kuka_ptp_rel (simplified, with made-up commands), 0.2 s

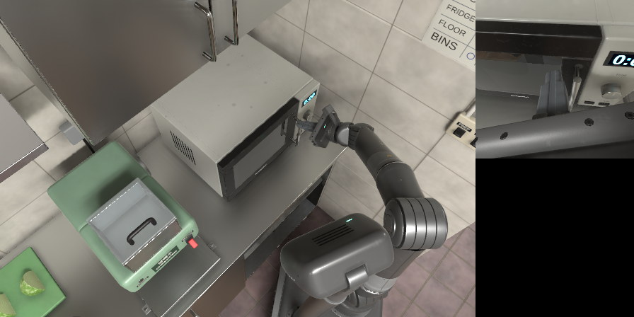R joints -32 0 -19 127 -93 -46 -130, 502 270 1111, 36 82 -45, 93 -30 20, 0. Camera -232 276 2139, 47 15 -87, 24 -97 -4

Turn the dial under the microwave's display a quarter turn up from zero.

PTP_REL {A1 3.19, A2 3.65, A3 -2.47, A4 3.64, A5 10.78, A6 -7.64, A7 -17.50}
GRIP(30.0)
